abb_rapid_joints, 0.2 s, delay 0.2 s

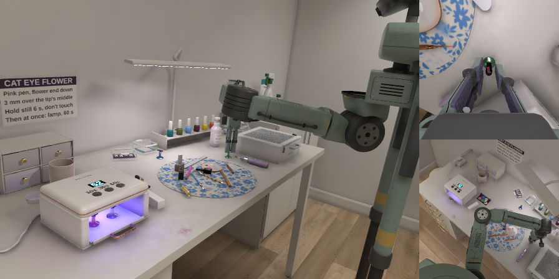R joints -29 98 90 102 -98 -88 -110, 694 -187 45, 0 1 -100, 61 -79 -1, 22. Torso joints 579. Base. Camera 233 1060 458, 39 -88 -28, -90 -43 9
MoveAbsJ [-29.4,98.1,90.2,102.2,-97.9,-88.4,-110.2], vmax, fine, tool0;
g_MoveTo 21.9;
Set_torso [578.9];
Set_base [0.0,0.0,0.0];

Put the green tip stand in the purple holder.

MoveAbsJ [-29.4,98.2,90.2,102.1,-97.9,-88.5,-110.2], vmax, fine, tool0;
g_MoveTo 8.8;
Set_base [0.0,0.2,0.0];
